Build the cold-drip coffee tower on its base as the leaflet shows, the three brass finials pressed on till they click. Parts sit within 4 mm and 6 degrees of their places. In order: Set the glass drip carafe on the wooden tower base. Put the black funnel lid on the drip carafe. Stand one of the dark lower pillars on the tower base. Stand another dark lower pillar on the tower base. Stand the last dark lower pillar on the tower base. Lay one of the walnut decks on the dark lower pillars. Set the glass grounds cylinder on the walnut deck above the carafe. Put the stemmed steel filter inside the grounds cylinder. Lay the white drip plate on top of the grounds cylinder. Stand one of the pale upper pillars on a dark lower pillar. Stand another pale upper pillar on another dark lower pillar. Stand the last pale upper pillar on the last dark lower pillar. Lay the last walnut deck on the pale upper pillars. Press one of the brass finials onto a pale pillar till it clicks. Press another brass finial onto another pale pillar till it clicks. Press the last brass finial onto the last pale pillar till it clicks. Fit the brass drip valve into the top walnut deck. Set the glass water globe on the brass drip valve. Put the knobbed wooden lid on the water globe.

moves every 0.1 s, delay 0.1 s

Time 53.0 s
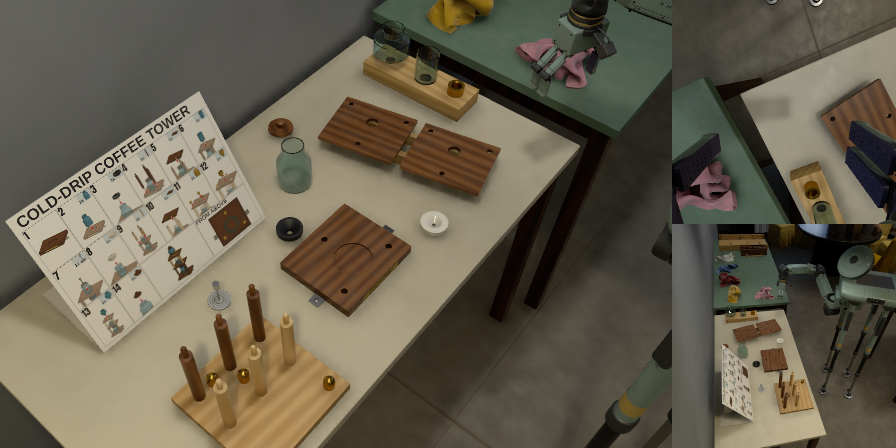C552 R615734526500600500411500454120e696694492

hold
R500497500
R500491500e500491500
R500483500e500482500
R500476500e500477500
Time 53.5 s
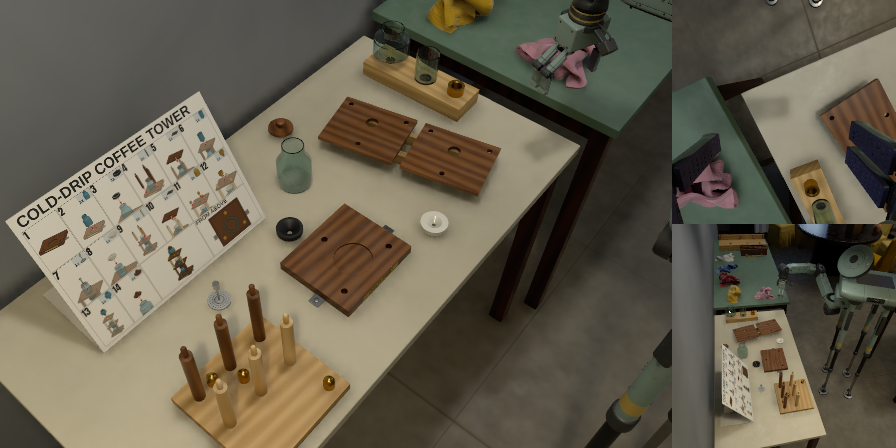C552 R615731526500600500411500454120e695693492

R500474500e499477500
R500476500e499478500
R500481500e500480500
R500487500e501483501
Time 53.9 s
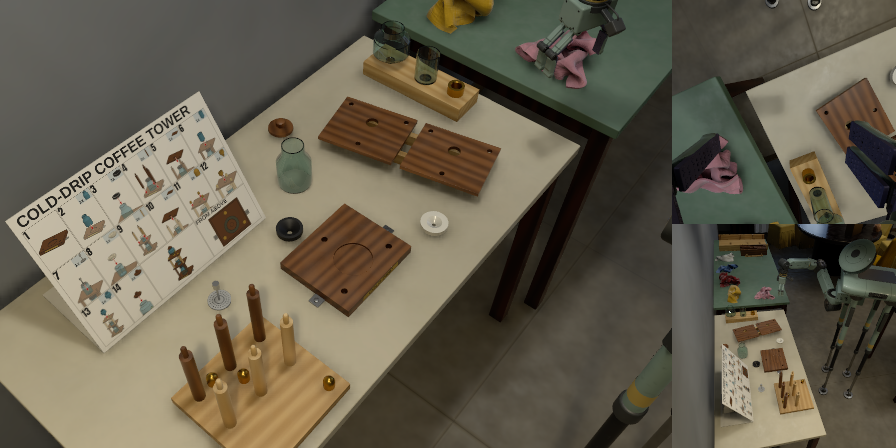C552 R615720526500600500411500454120e695683492

hold
hold
R500501500
hold
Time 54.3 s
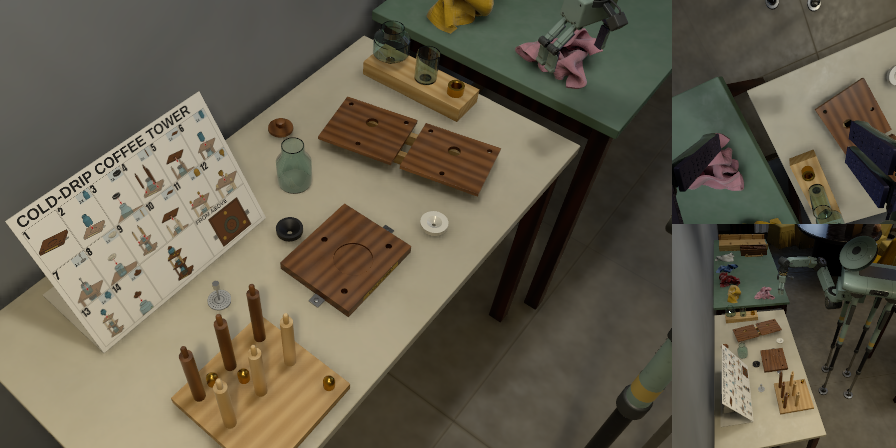C552 R615718526500600500411500454120e696679492

hold
R500496500500505500500
R500493501500510500494
R499490501500516500500
R498489503500522500489
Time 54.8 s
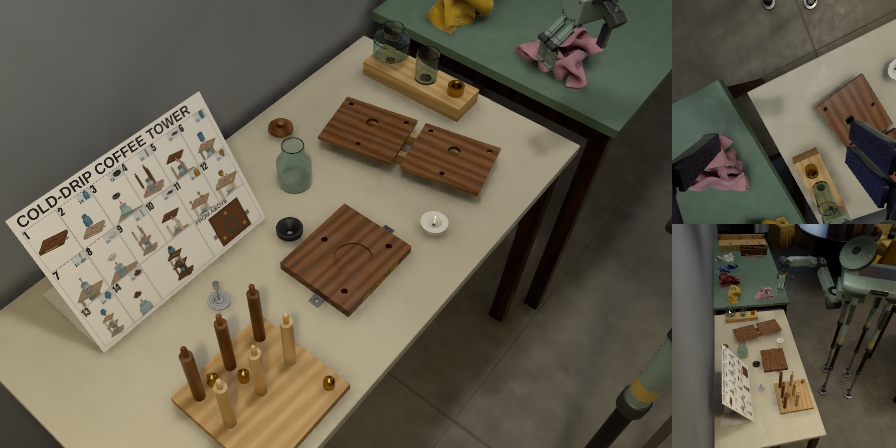C552 R615717526500600500408500461120e695677491

R497490505500525500500e494496501
R495491505500526500483e493499504
R493493506500527500500e491498504
R493493507500527500488e490501507
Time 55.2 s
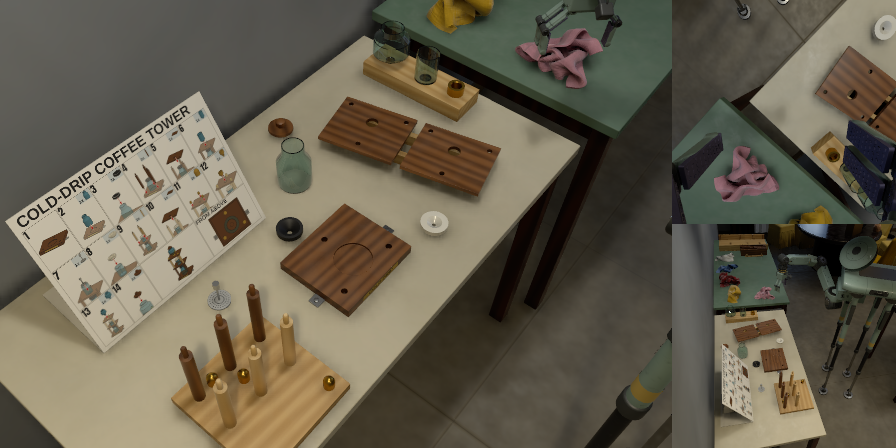C552 R613712528500600500400500495114e693675491

R492495507500525500500e490500506
R492496507500523500500
R493496505500517500500
R494496504500511501500
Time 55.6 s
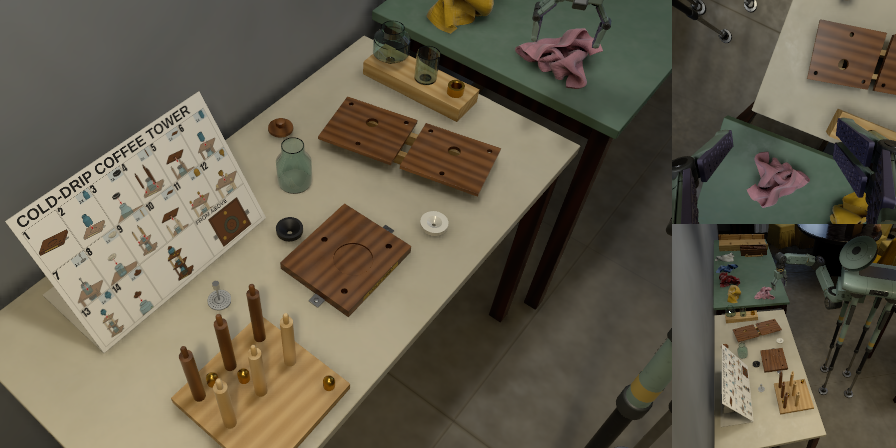C552 R610710531500600500406500533102e688673493

R497498502500505500500
hold
hold
B503502504
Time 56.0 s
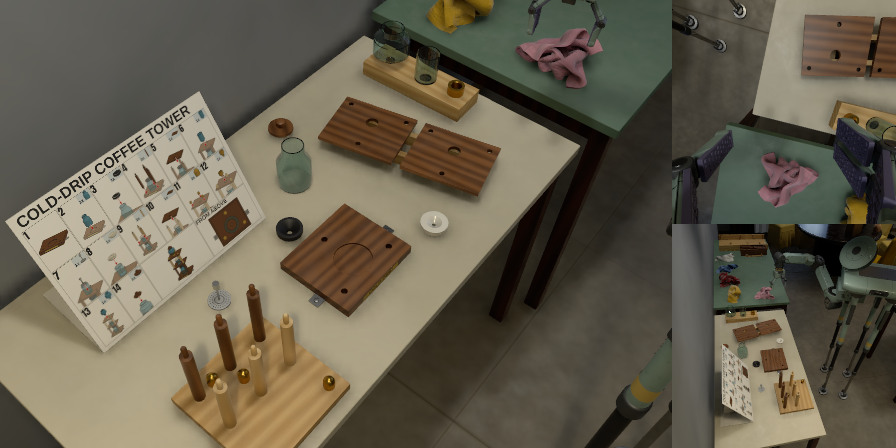C552 R609709532500600500410500543102e686672493

B510507515
R499501501500500500500 B521514530
B532522546
B540528557
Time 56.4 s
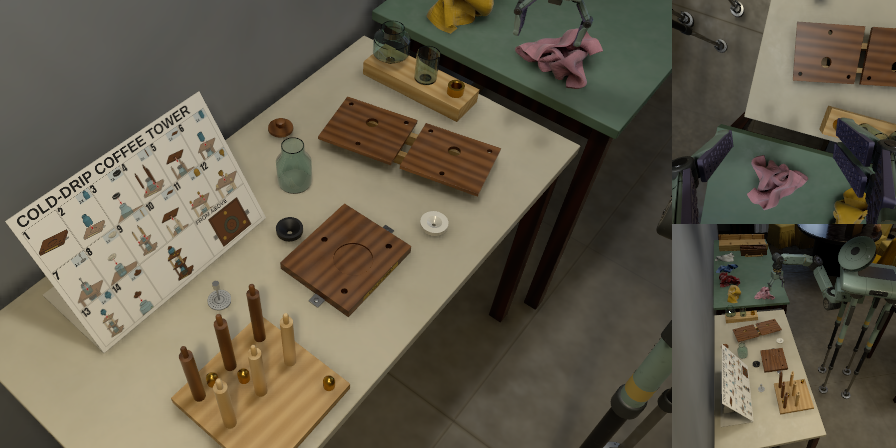C552 R598709531500600500408500539102e677672496

B544532565
R499500499 B546533568
B544532565
B540529560
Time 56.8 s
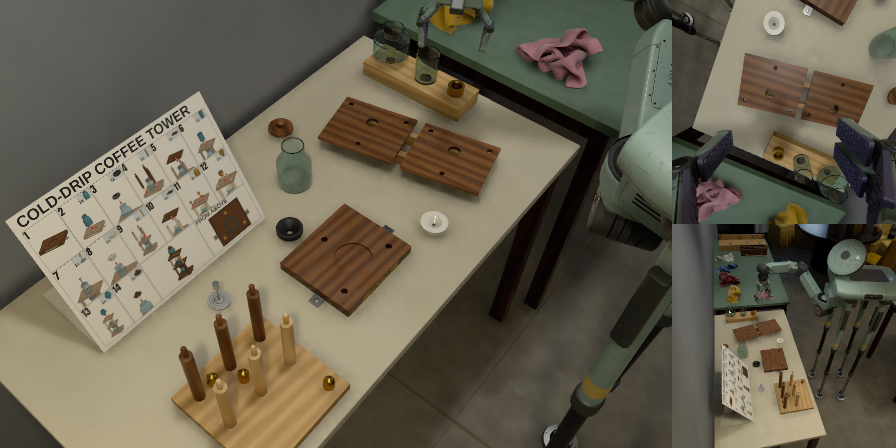C552 R549709524500600500402500521102e634672504

B534524550
B524517535
B514510520
hold
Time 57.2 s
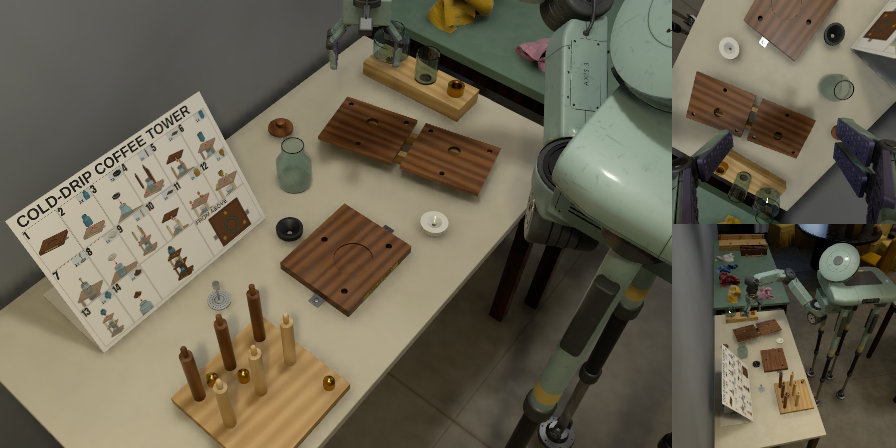C552 R511709510501600500400501506102e598672504

hold
hold
hold
hold
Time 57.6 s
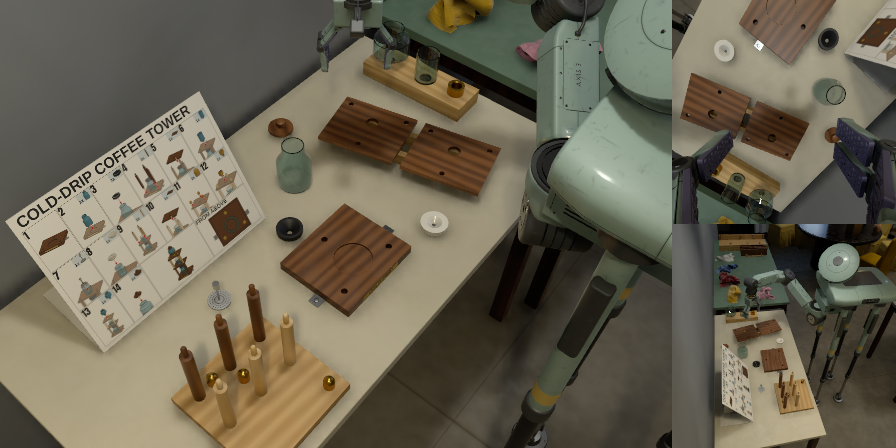C552 R509709509500600500400500505102e596672503

hold
hold
R492508500500506500500e493508505
R484516500500512500494e485515509
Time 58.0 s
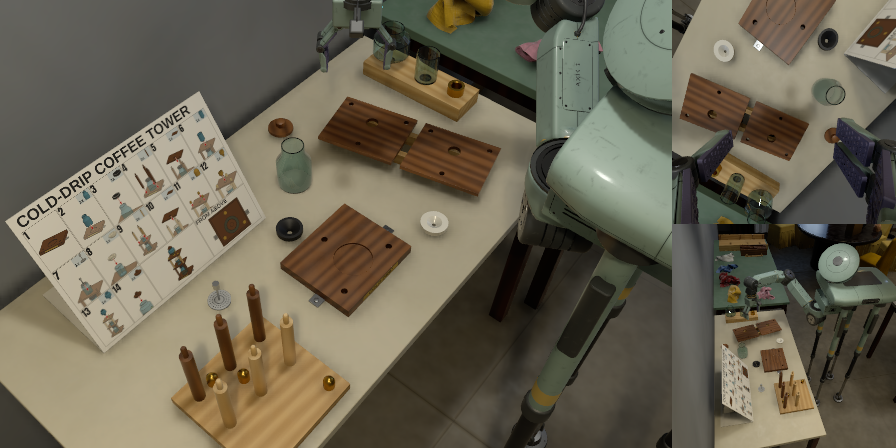C552 R508709509500600500400500506102e596672503

R477523500500518500500e481512507
R475525500500523500488e480505503
R475525500500527500500e480506503
R475526500500529500493e479514506
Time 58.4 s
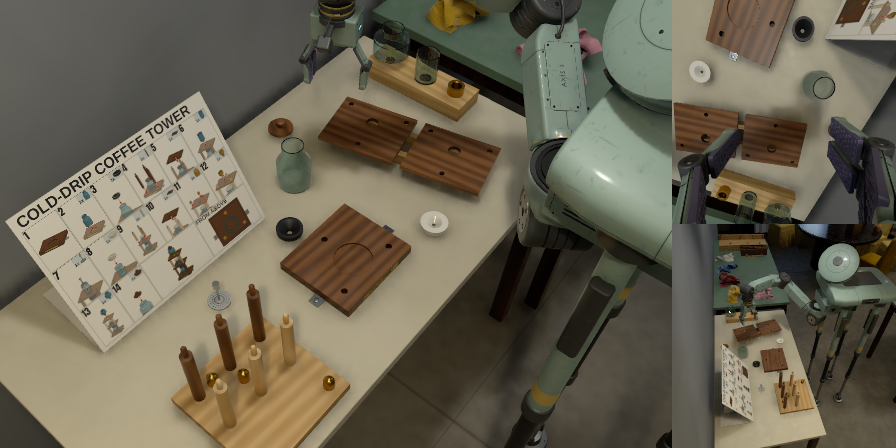C552 R498719509501600500406501535090e588677506

R477526500500528501500e481516506
R480526500500528501492e485511503
R483526499500528501500
R484528498500528500493
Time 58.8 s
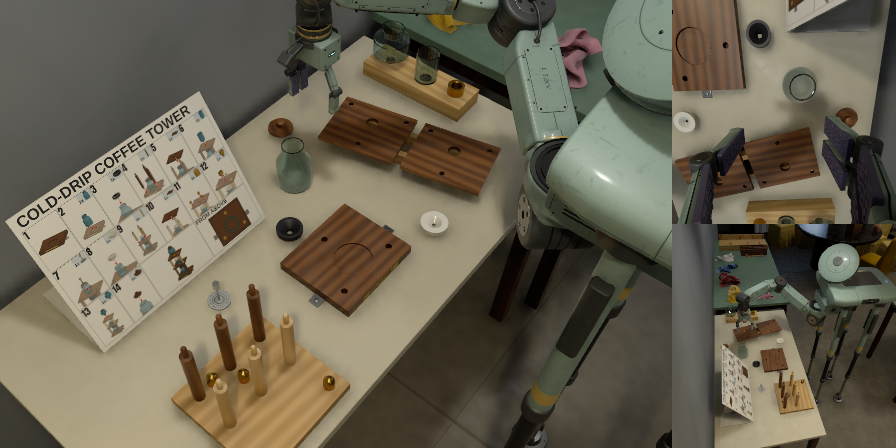C552 R489731509500600499430501571079e579682508

R484530498501528500500
R483531498501529500500
R483532498500528500500
R484532498500525500500
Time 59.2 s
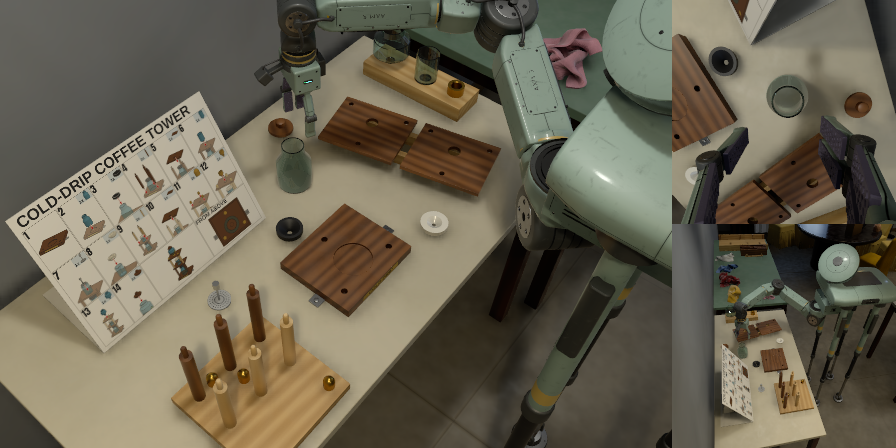C552 R482744509500600500465500594074e573684508

R488528498500519501500
R492522499501513501500
R496512500500507500500
R498503499500502500500
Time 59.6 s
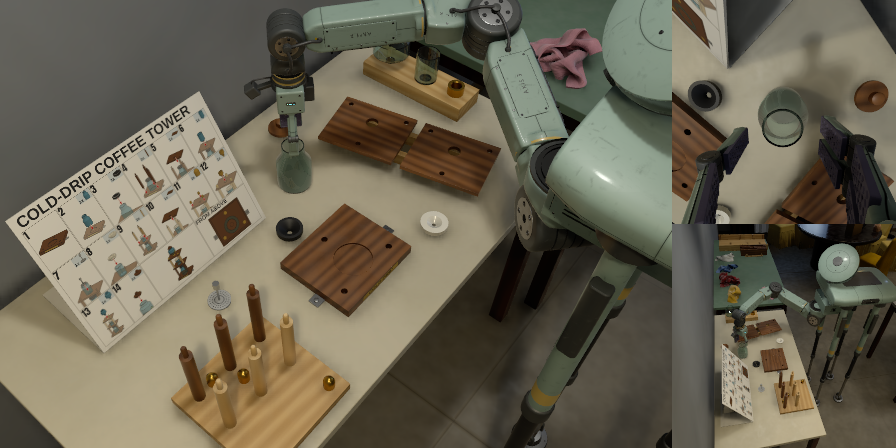C552 R477755508500600500490500600074e568688509

R500499500
hold
hold
hold
R501504499500500500496
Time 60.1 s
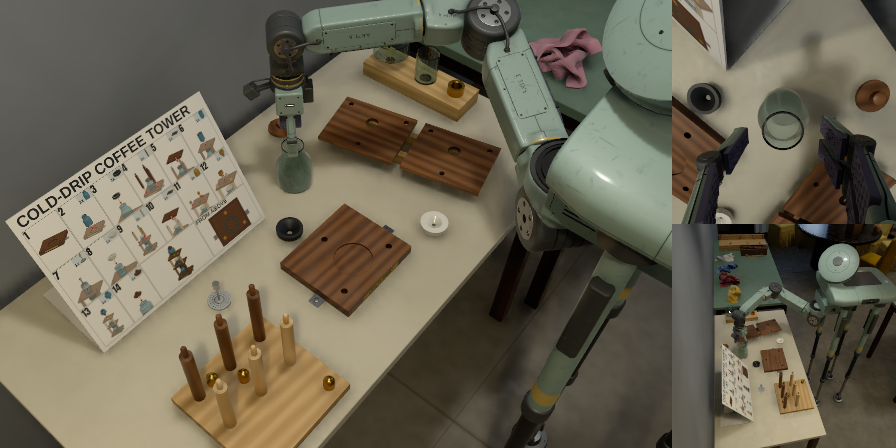C552 R477755508500600500491500600074e567689509

R501507499500500500489
R501510500
R500511500500500500489
R500511500
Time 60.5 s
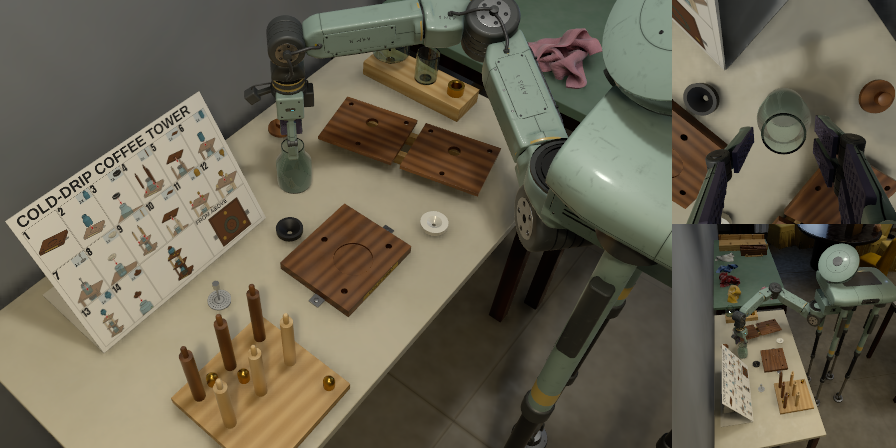C552 R477758508500600500491500600062e567690509

R500508499
R500505499
hold
hold
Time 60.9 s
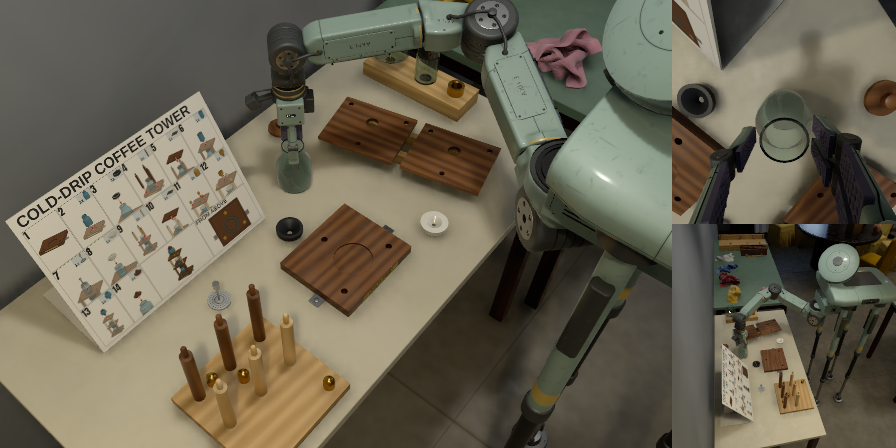C552 R477761508500600500491500600059e567692510

R500500500500500500476
hold
hold
hold
hold
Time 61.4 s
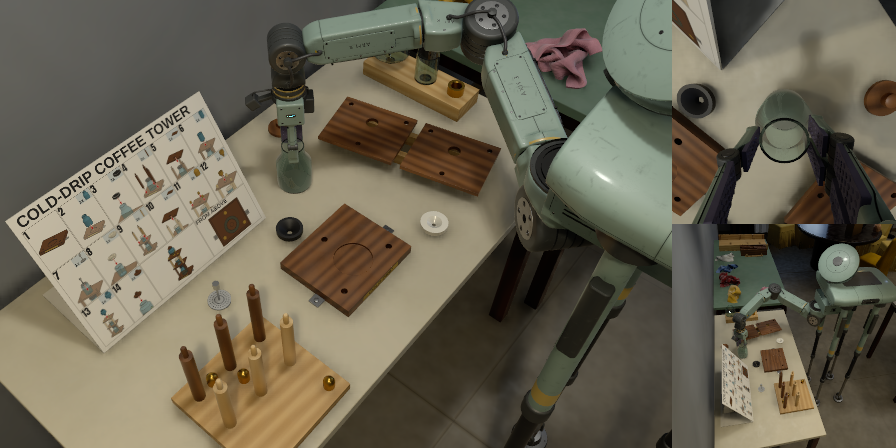C552 R477761508500600500491500600047e567692510

hold
hold
hold
R501489500
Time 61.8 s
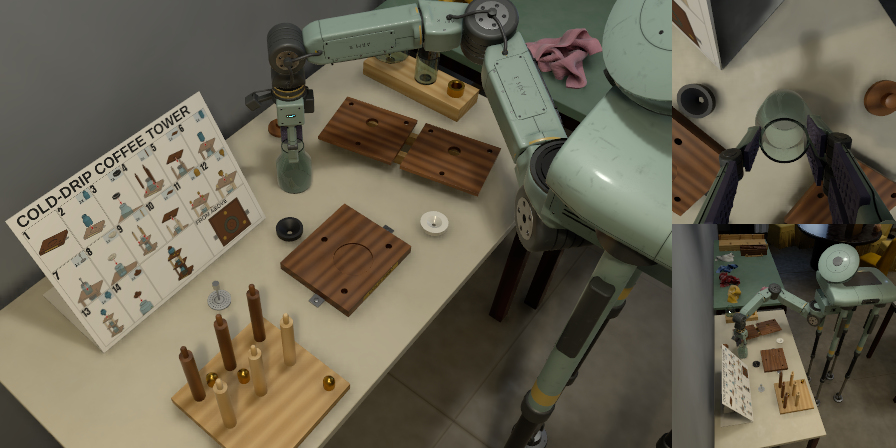C552 R477761508500600500491500600047e567692510

R502477497500499500500
R507470487500498500500
R514469476500496500500e513494501
R521475463500495500500e517497503
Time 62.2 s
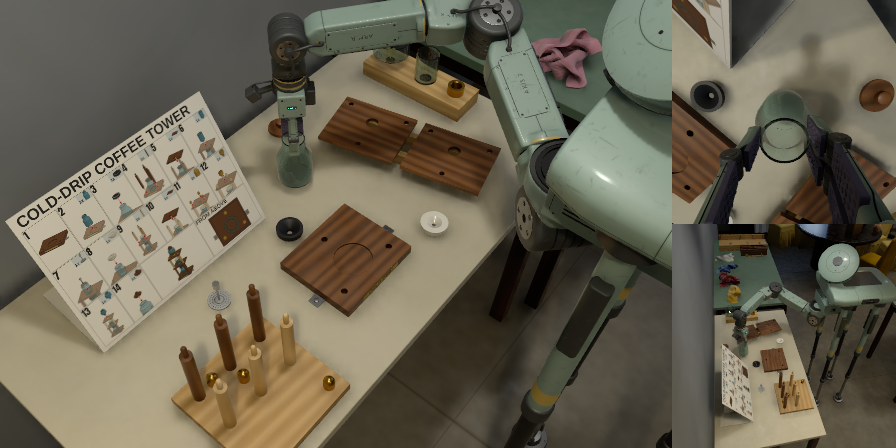C552 R478754505500600500489500599047e569687509

R527483452499494499500e517501504
R530488445499492499500e515504504
R531492444499492499500e512501502
R531497445499492499500e509497500
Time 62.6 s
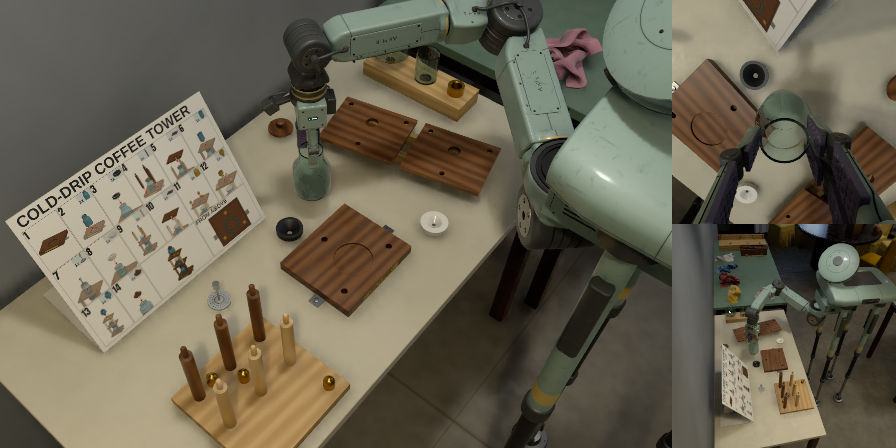C552 R489745486500600500480500598047e576688510

R531503444499492499500e504496499
R529512448499493499500e500499500
R527519453499494499500e496502500
R520521464499496500500
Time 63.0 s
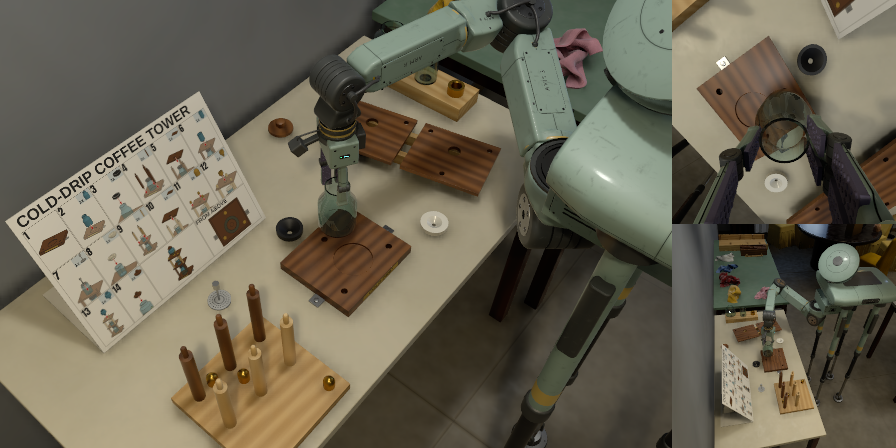C552 R502747463500600501469500595047e579686510

R513517477499498500500
R507510488
hold
hold
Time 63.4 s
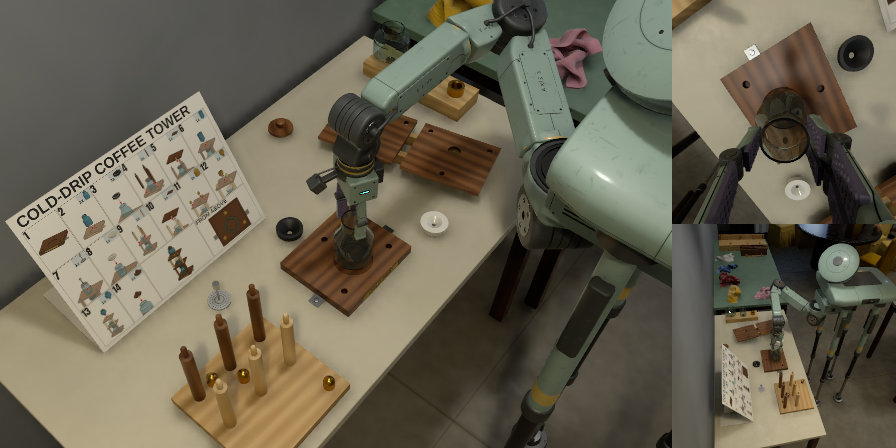C552 R508754452500600500465500594047e577687510

hold
R500501500
R499503500
R499504500
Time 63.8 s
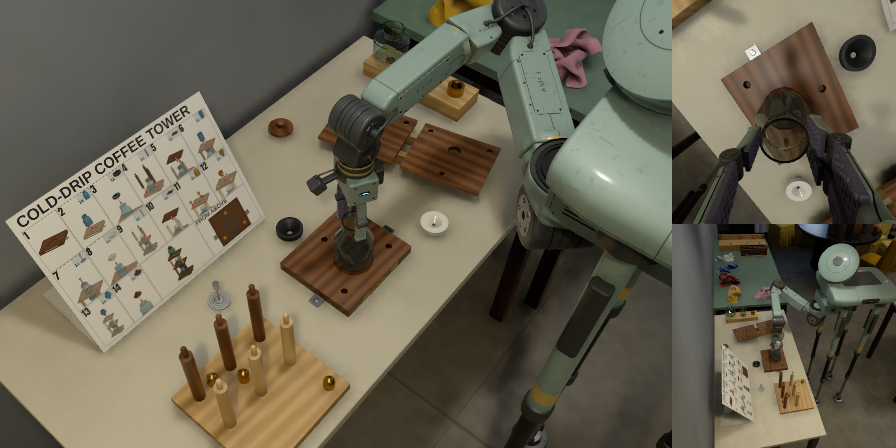C552 R508754452501600500465501594047e577687510

R500505501
R500505500
R500505500
R500505500500500500513
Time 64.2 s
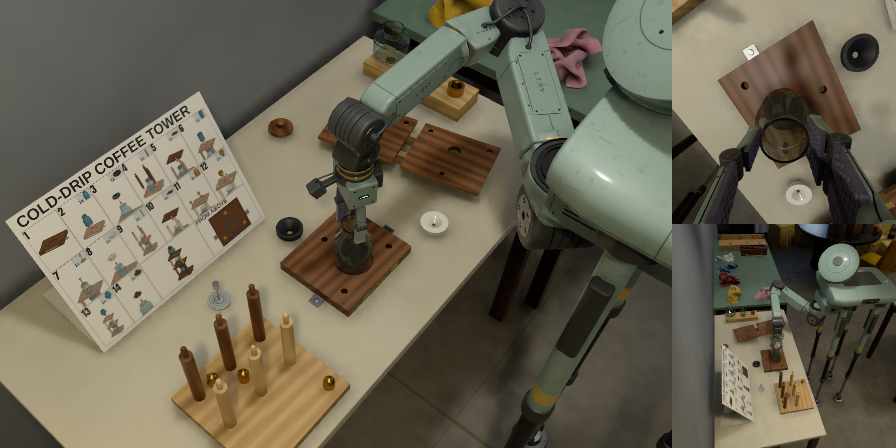C552 R508757452501600500465501594047e576688510

hold
R500499500
R500498500
hold
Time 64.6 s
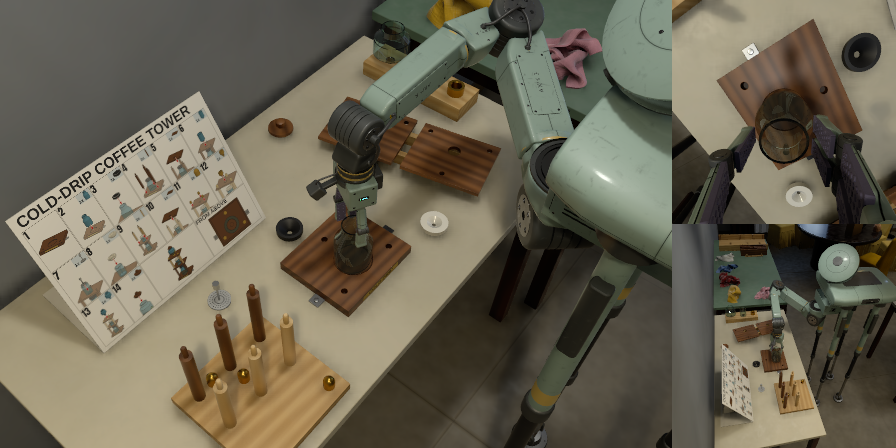C552 R508757452500600500465501594060e576689511

hold
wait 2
R500489500
R499477500500500500477
R495471502500501500500e500494498
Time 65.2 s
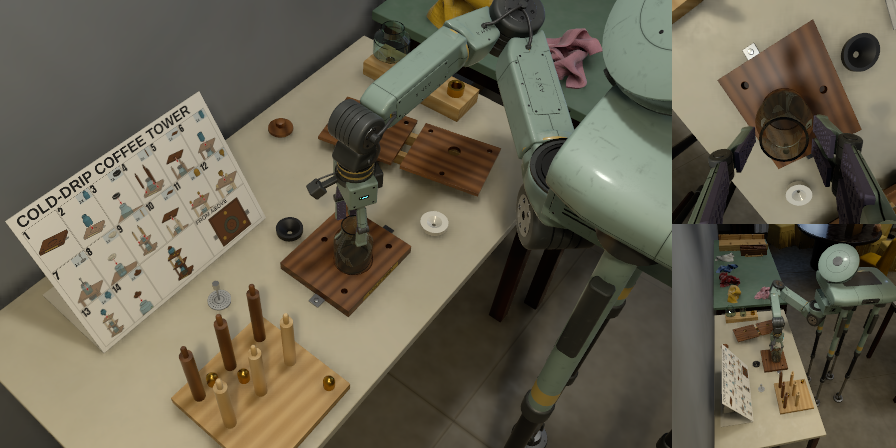C552 R508755452500600500465501594060e577688510

R489472506500503500487e493506501
R479481512500504500500e486510501
R470495518500505500500
R463511521500506500510
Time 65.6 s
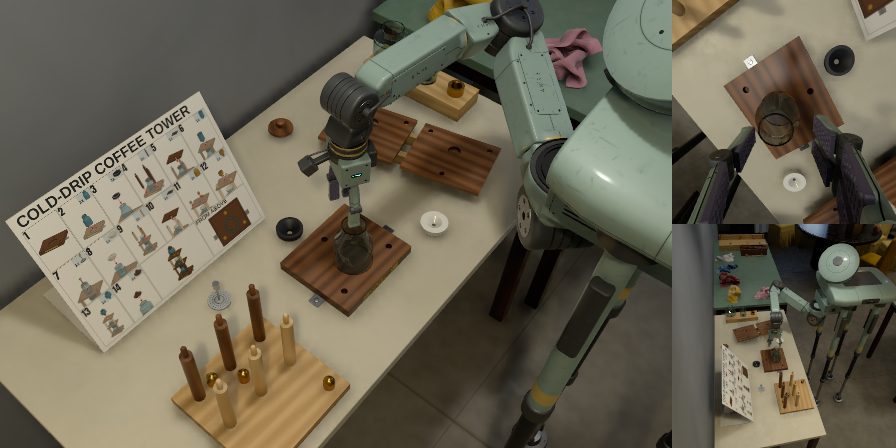C552 R503744455500600500469500595060e574689510

R463524522500507501514
R466533521501507501500
R469537519501507501512
R476534515501506501500
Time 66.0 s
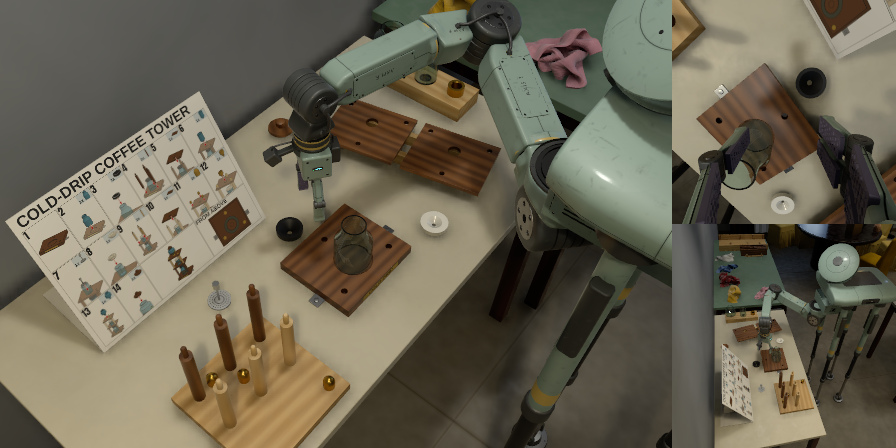C552 R488753464500600499478501598072e566693510

R481531512500506501500
R483534511500505501500
R485537510501504501500
R489533507501504501500
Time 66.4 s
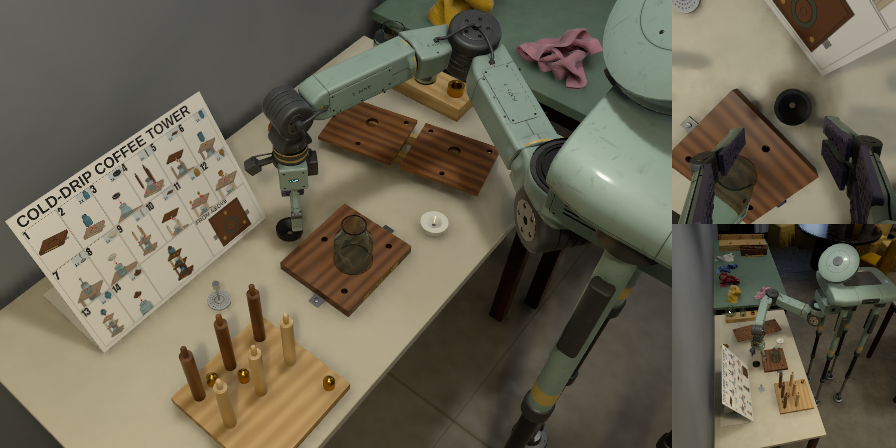C552 R479767470500600499487501599080e560700510

R494526503
R498514501
R500505501500501500500
hold
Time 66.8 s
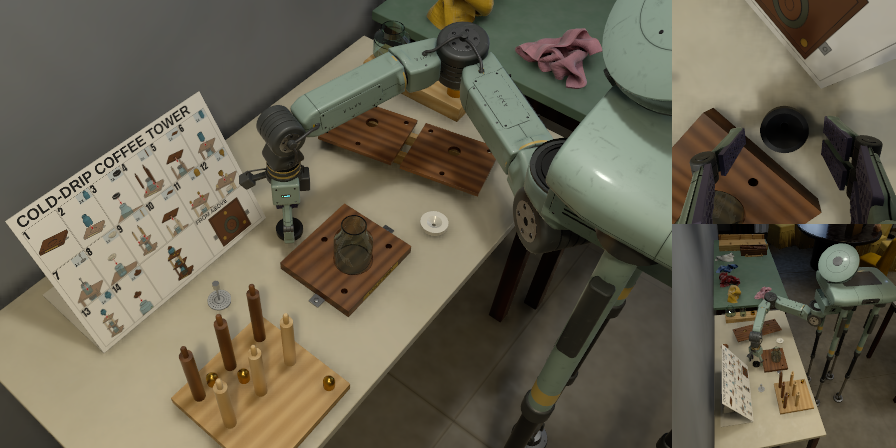C552 R475779472500600500490500600080e557706510

hold
R501502499500499500496
R501506499500499500490
R501510500
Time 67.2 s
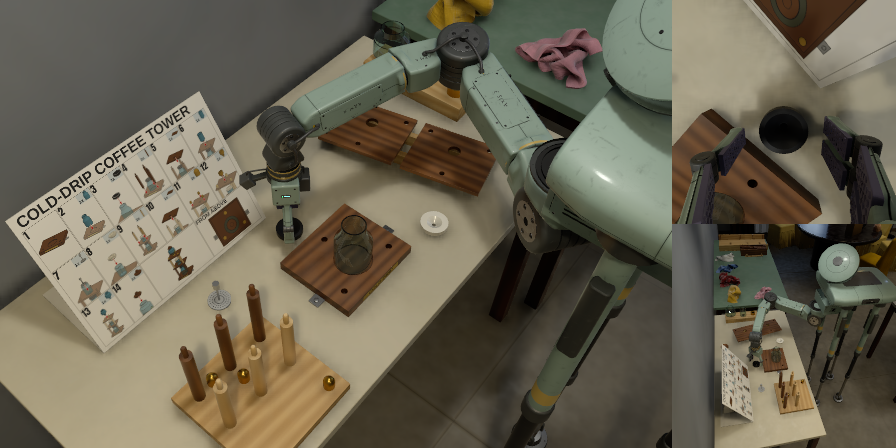C552 R475779472500600500491500600080e557706510

R501511500500500500490
R501509499
R500507500
R500504500
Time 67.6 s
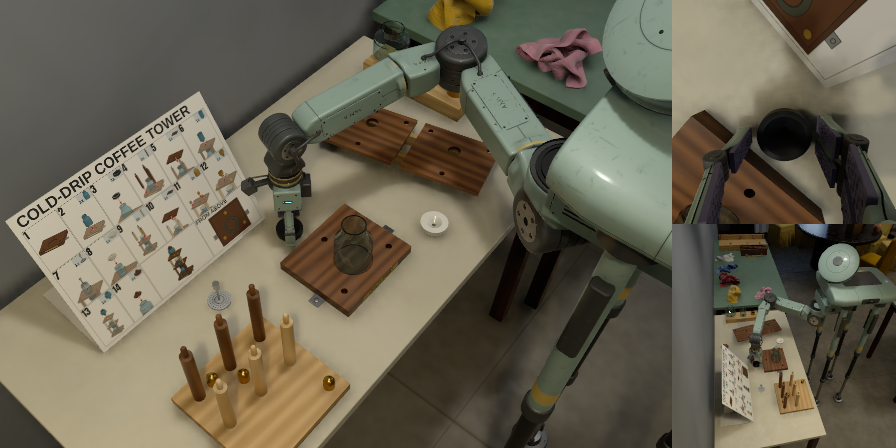C552 R476783472500600500490500600067e557708510

hold
hold
R500500500500501500476
hold
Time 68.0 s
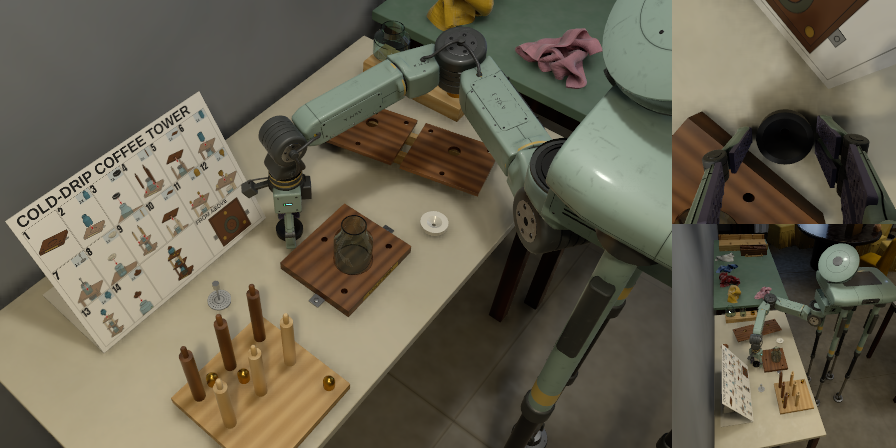C552 R476784472500600500490500600067e557709510

hold
hold
hold
hold
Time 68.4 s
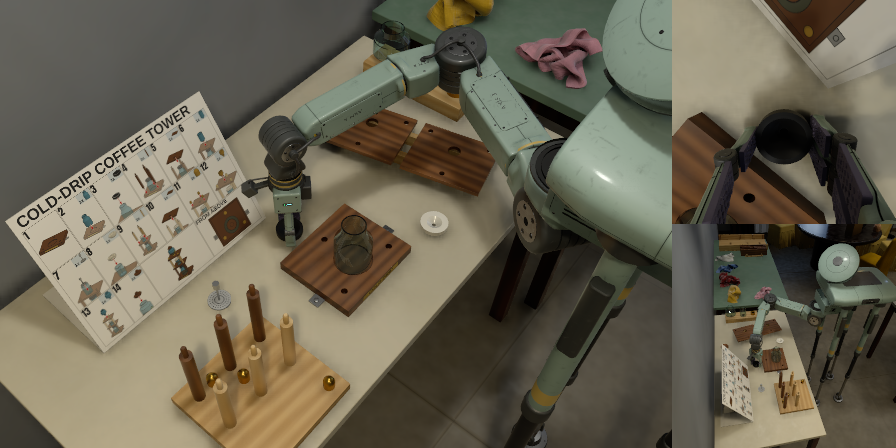C552 R476784472500600500491500600054e557709510

hold
hold
hold
hold
R500488500500499500500
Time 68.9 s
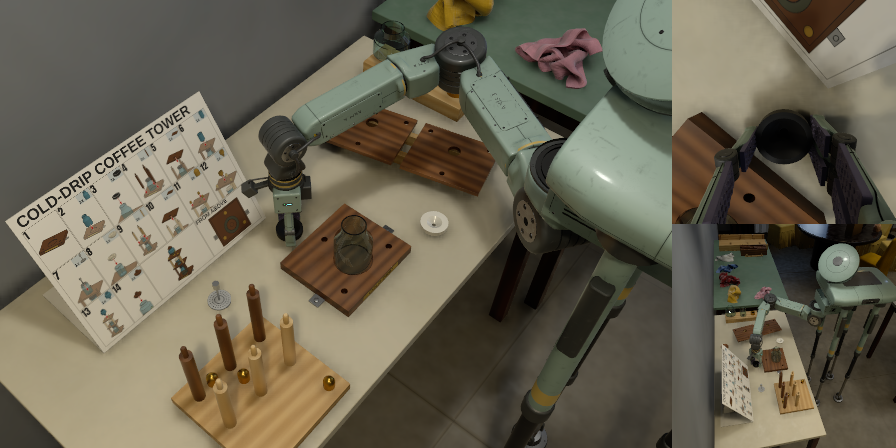C552 R476784472500600500491500600053e557709510

R501475500
R506461497500497500500
R512451493500494500500
R521448486500492500500e515476500
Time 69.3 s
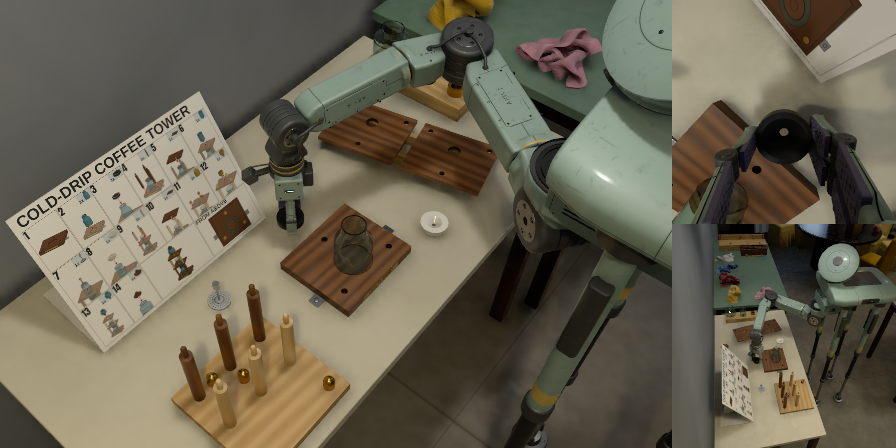C552 R478772471500600500488500599053e559703510

R528449480500491500500e517478500
R533455474500490499500
R534465472499491499500
R539479473499492499500
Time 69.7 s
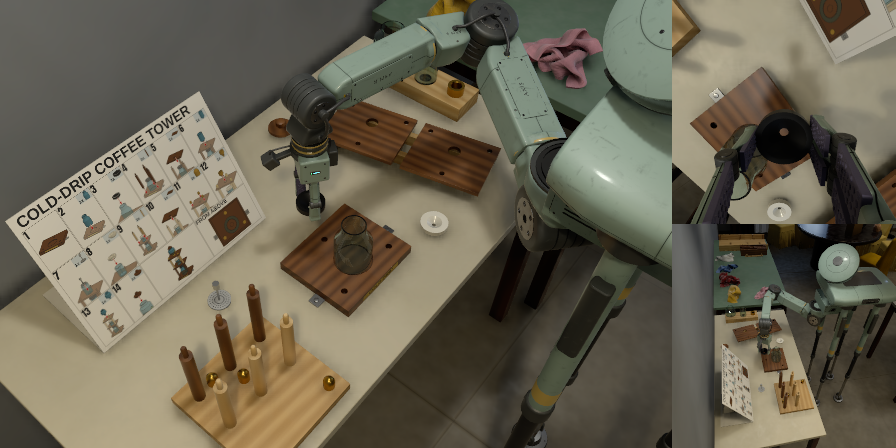C552 R490751462499600500474499597053e566693510

R542494476499494499500
R536504483499495499500
R527508490
R516507495499499499500
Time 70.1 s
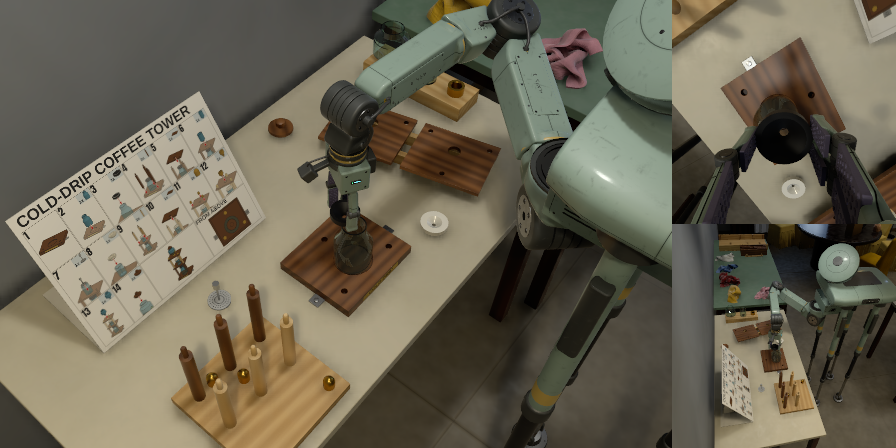C552 R505749453499600500466500594053e574690511

hold
hold
hold
hold
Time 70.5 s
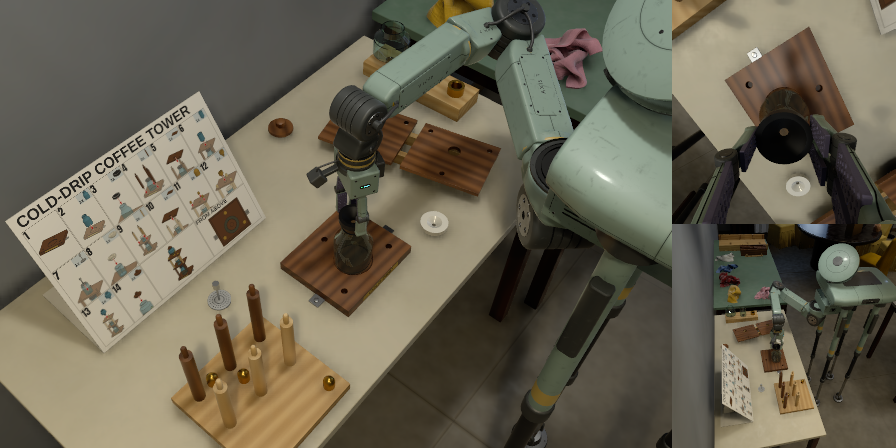C552 R508750452500600499466501594053e577691511

R500501499500500499500
R500503499501500498500
R500505500
R500505500
R500505500
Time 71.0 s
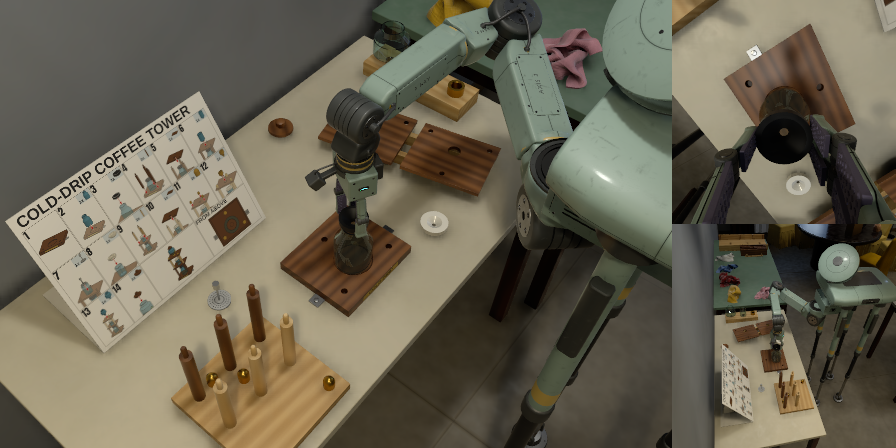C552 R508751452502600500466501594053e575691511

R500505500
R500506500
R500505500500500500515
R500503500
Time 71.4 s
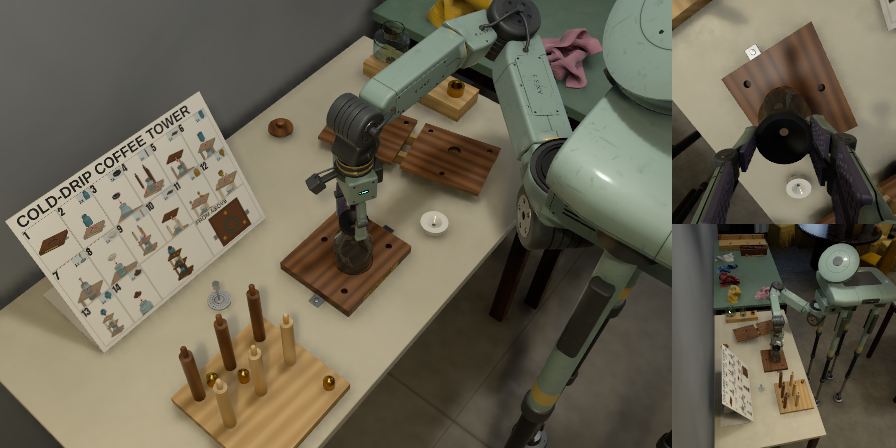C552 R508754452502600500466501594053e575692511

hold
hold
hold
hold
